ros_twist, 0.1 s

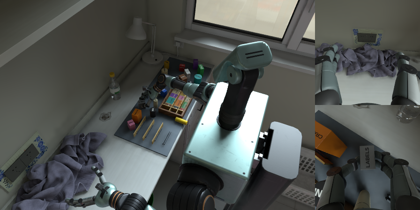R 603 -429 46, 51 38 -77, 61 -79 1, 23, tips 0 -20 145, 12 20 146, -12 20 146. L 481 247 316, 98 0 -19, 0 -100 0, 126, tips 0 75 145, 12 -74 147, -12 -74 147. Base. Camera 42 474 1210, 30 -60 -74, -90 -44 -1

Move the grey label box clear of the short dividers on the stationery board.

right_twist: {linear: {x: 0.000, y: -0.001, z: 0.010}, angular: {x: 0.00, y: 0.00, z: 0.00}}
right_gripper: {position: 0.022}
right_thumb: {thumb_x: 0.000, thumb_y: -0.041, thumb_z: 0.011}
right_index: {index_x: 0.000, index_y: 0.030, index_z: 0.010}
right_middle: {middle_x: 0.000, middle_y: 0.031, middle_z: 0.011}
left_twist: {linear: {x: 0.000, y: 0.000, z: 0.000}, angular: {x: 0.00, y: 0.00, z: 0.00}}
left_gripper: {position: 0.126}
left_thumb: {thumb_x: 0.000, thumb_y: 0.000, thumb_z: 0.000}
left_index: {index_x: 0.000, index_y: 0.000, index_z: 0.000}
left_middle: {middle_x: 0.000, middle_y: 0.000, middle_z: 0.000}
cmd_vel: {linear: {x: 0.000, y: 0.000}, angular: {z: 0.00}}
